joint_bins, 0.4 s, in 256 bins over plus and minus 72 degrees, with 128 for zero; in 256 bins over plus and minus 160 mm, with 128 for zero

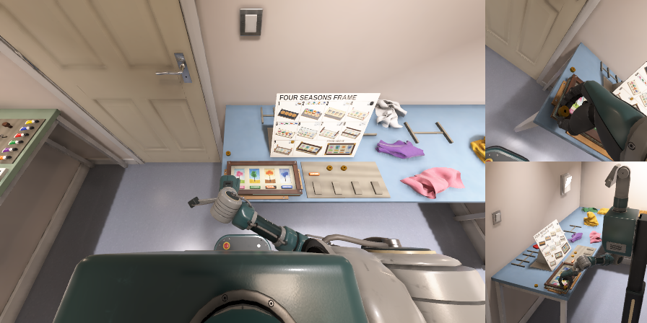R joints 1 14 -61 118 -24 -87 59, 325 65 836, 1 1 -100, 100 2 1, 23, tips 15 28 124, 24 66 125, 7 67 125, -10 40 66, -22 39 60. Torso joints 792. Base. Head 0 62. Camera 116 -1 1495, 47 0 -88, 0 -100 0

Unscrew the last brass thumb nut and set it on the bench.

139 143 123 133 155 147 104 4 130 142 123 127 122 126 127 123 125 128 128 126 129 128 126 128 128 128 128 128 128
